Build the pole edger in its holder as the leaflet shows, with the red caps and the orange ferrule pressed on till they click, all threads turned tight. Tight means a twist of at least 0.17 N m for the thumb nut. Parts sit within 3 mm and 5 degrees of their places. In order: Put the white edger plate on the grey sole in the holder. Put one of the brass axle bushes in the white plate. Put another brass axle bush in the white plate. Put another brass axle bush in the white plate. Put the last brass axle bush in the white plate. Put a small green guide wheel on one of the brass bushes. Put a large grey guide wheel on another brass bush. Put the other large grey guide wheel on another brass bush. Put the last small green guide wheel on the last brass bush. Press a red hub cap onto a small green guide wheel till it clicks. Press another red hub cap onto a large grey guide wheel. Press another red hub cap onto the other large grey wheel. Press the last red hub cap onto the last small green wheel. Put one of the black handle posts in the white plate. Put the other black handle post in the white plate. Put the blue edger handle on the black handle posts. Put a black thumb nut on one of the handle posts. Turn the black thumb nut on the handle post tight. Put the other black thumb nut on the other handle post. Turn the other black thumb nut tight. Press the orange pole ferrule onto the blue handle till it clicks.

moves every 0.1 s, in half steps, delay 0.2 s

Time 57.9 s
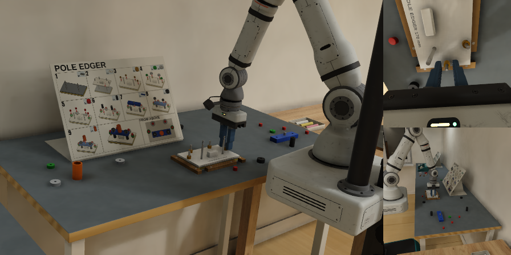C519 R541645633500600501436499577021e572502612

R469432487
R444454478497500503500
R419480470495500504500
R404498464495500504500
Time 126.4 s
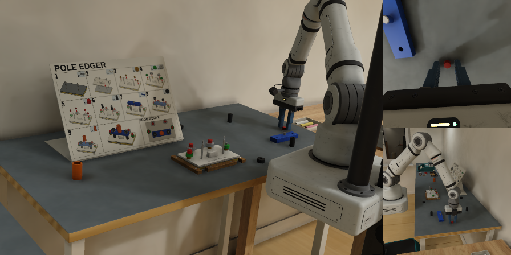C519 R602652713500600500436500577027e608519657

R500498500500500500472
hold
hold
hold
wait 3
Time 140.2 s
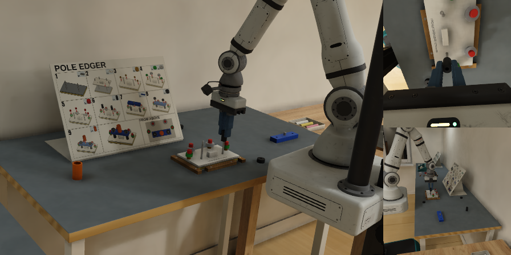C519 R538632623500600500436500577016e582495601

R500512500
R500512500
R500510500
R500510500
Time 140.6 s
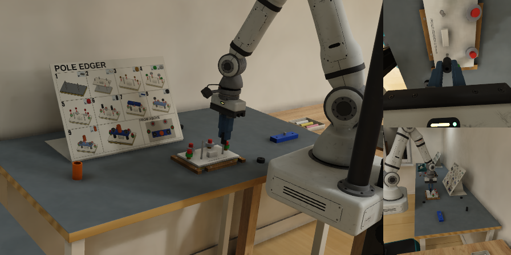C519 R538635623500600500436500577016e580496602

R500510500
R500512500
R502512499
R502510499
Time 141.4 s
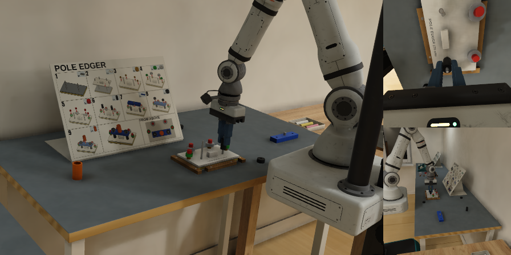C519 R538639623500600500436500577016e576498604

R500510500
R500510500
R500510500
R500510500
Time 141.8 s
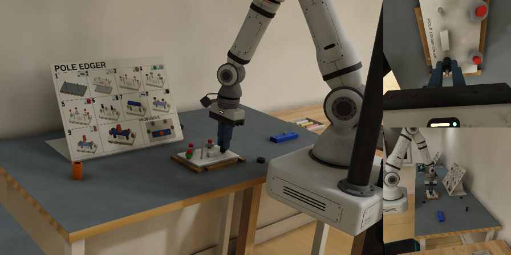C519 R538642623500600500436500577016e574500605

R500506500
hold
hold
R500502500500500500510
hold
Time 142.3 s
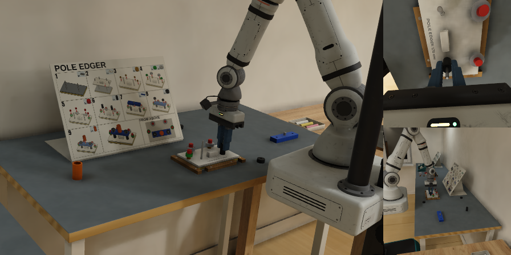C519 R538643623500600500436500577016e572501606

hold
hold
hold
hold
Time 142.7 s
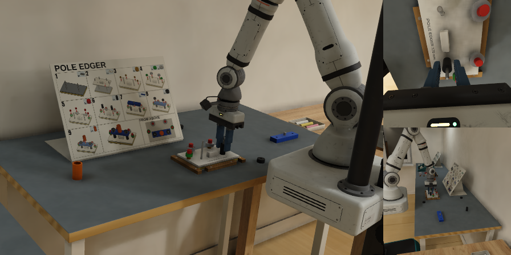C519 R538644623500600500436500577026e572501606

R500492500
R500478500
R501460504
R503442510
R504440527500500500506
R507452551
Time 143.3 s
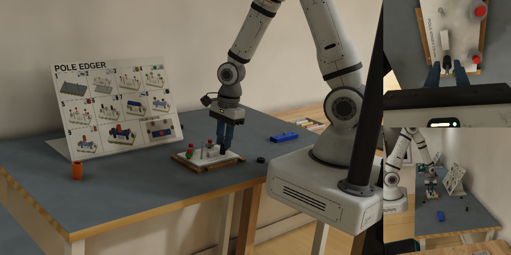C519 R538639624500600500436500577026e576499605

R509476578
R511496596
R511508606
R514512610
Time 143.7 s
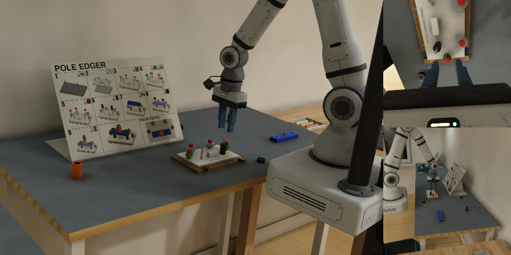C519 R539630633499600500436500577032e584495605

R514512610
R514510610
R514510610
R514512610
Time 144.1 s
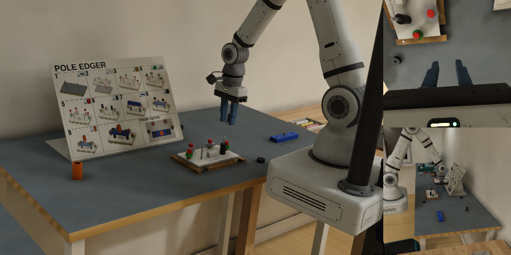C519 R542631656499600500436500577032e582499617

R514512610
R514510610
R514510610
R513510608
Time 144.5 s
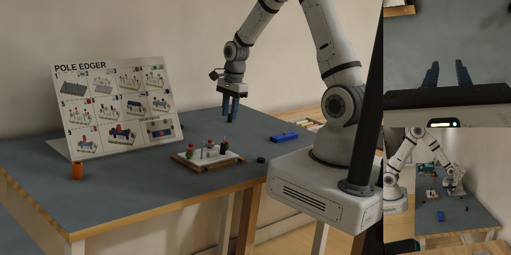C519 R545634678500600500436500577032e582506630

R513512608
R513510608
R512514601
R511518586
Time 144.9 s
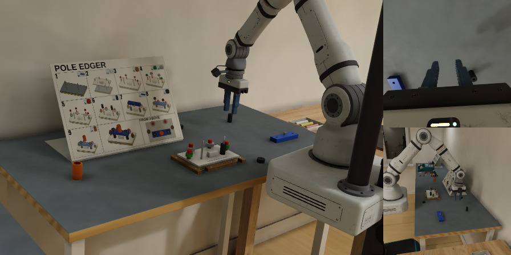C519 R547636701500600500436500577032e582514643

R507520563
R505516537
R503510516
R501504504
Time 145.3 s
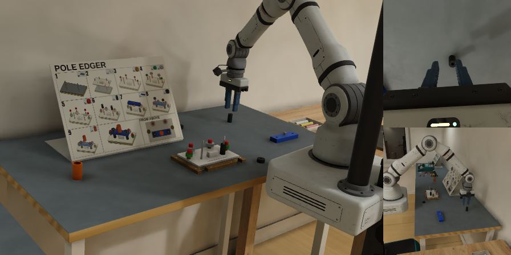C519 R550639719500600500436500577032e582524654

hold
R500500500
hold
R500508500
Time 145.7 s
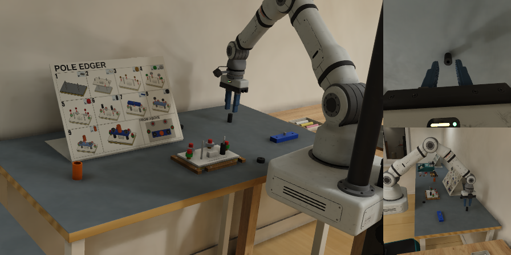C519 R550640722500600500436500577032e582526655

R500522503
R498532504
R500532503
R500524500
R502514499
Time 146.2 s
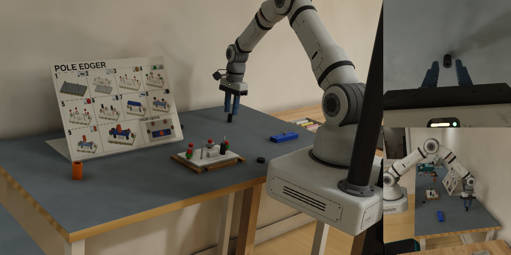C519 R550644722500600500436500577032e581528657

R500508500
hold
hold
R500498500500500500468
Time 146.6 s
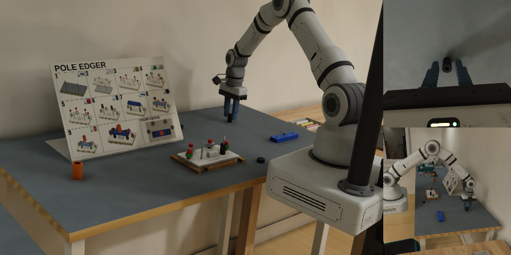C519 R550648722500600500436500577032e580530658

hold
hold
hold
hold
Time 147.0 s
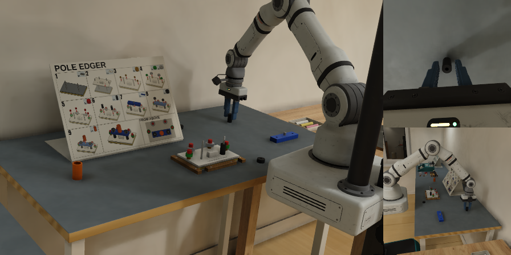C519 R550648722500600500436500577025e580530658

hold
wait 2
R500488497
R499476493
R494462477
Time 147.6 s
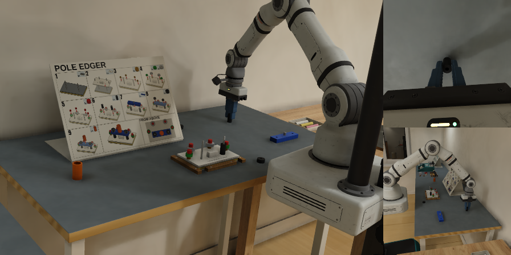C519 R550648722500600500436500577016e580530658

R488458456
R482462430
R477472408500500500500
R474480398
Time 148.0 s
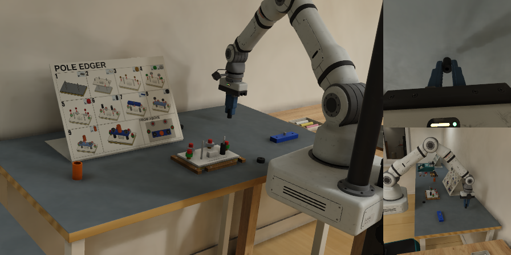C519 R549642718500600501436499577016e581524654

R474482395
R474482395
R473482393
R471484395
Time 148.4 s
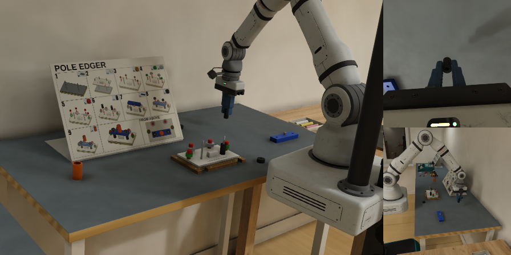C519 R543637697500600501436499577016e579514641

R473484393
R474484395
R474482395
R473482396
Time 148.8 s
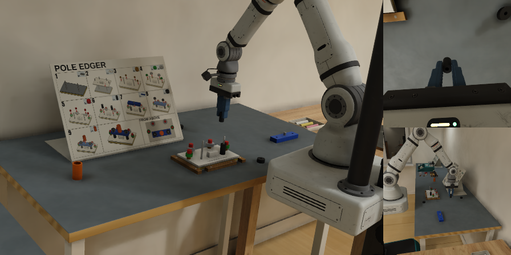C519 R538634675500600501436499577016e578506628

R471482395
R473484393
R473484393
R473484396
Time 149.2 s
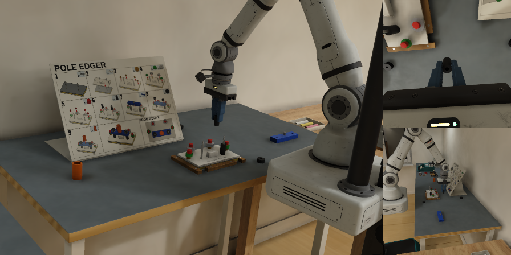C519 R532630653500600501436499577016e578501615

R473482396
R474482395
R473484396
R476492409
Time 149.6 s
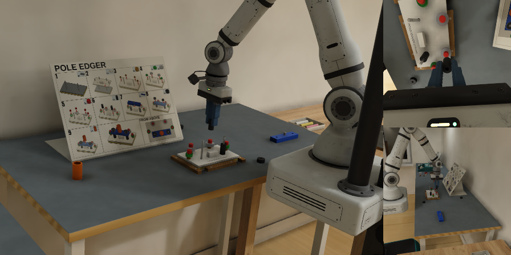C519 R527627631500600501436499577016e579497604

R479500427
R488508453
R493510475
hold
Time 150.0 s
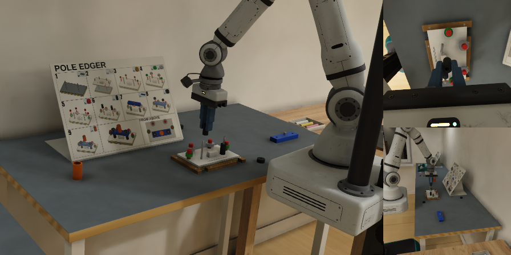C519 R522625613500600501436499577016e579496595

hold
hold
R500500500
R500502500
